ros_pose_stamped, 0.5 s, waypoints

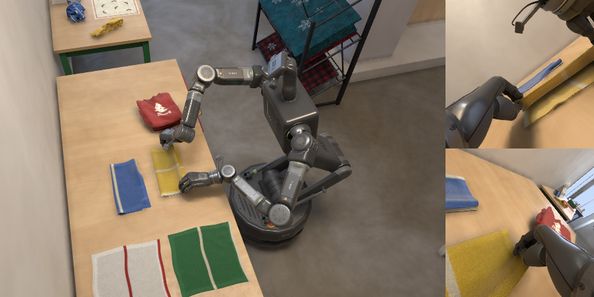R 614 -98 813, 3 -6 -100, 51 -86 7, 0, tips 14 62 114, 22 46 122, 4 49 123, -13 49 122, -28 51 109. L 592 147 815, 64 -9 -77, -76 10 -64, 0, tips 13 -51 120, 22 -55 126, 5 -57 127, -13 -49 122, -28 -51 109. Base. Camera 812 1135 2383, -23 -58 -78, -95 30 6
right_pose: {position: {x: 0.6143, y: -0.0983, z: 0.8127}, orientation: {x: 0.964, y: 0.263, z: 0.009, w: 0.034}}
right_gripper: {position: 0.0000}
right_thumb: {thumb_x: 0.0142, thumb_y: 0.0619, thumb_z: 0.1145}
right_index: {index_x: 0.0222, index_y: 0.0458, index_z: 0.1216}
right_middle: {middle_x: 0.0044, middle_y: 0.0492, middle_z: 0.1226}
right_ring: {ring_x: -0.0129, ring_y: 0.0492, ring_z: 0.1221}
right_little: {little_x: -0.0276, little_y: 0.0513, little_z: 0.1089}
left_pose: {position: {x: 0.5920, y: 0.1468, z: 0.8152}, orientation: {x: -0.618, y: 0.708, z: -0.258, w: 0.224}}
left_gripper: {position: 0.0000}
left_thumb: {thumb_x: 0.0131, thumb_y: -0.0507, thumb_z: 0.1197}
left_index: {index_x: 0.0216, index_y: -0.0546, index_z: 0.1255}
left_middle: {middle_x: 0.0046, middle_y: -0.0568, middle_z: 0.1266}
left_ring: {ring_x: -0.0127, ring_y: -0.0486, ring_z: 0.1216}
left_little: {little_x: -0.0276, little_y: -0.0507, little_z: 0.1087}
base: {forward: 0.0000, left: 0.0000, turn_left: 0.000}

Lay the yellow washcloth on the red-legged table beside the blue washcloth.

right_pose: {position: {x: 0.6067, y: -0.0987, z: 0.8064}, orientation: {x: 0.964, y: 0.263, z: 0.009, w: 0.034}}
right_thumb: {thumb_x: 0.0193, thumb_y: 0.0726, thumb_z: 0.1075}
right_index: {index_x: 0.0194, index_y: 0.0357, index_z: 0.1163}
right_middle: {middle_x: 0.0045, middle_y: 0.0446, middle_z: 0.1198}
right_little: {little_x: -0.0275, little_y: 0.0513, little_z: 0.1089}
left_pose: {position: {x: 0.5842, y: 0.1479, z: 0.8082}, orientation: {x: -0.619, y: 0.707, z: -0.259, w: 0.224}}
left_thumb: {thumb_x: 0.0200, thumb_y: -0.0737, thumb_z: 0.1051}
left_index: {index_x: 0.0198, index_y: -0.0332, index_z: 0.1153}
left_middle: {middle_x: 0.0051, middle_y: -0.0433, middle_z: 0.1196}
left_ring: {ring_x: -0.0127, ring_y: -0.0485, ring_z: 0.1216}
base: {forward: 0.0001, left: 0.0000, turn_left: 0.000}
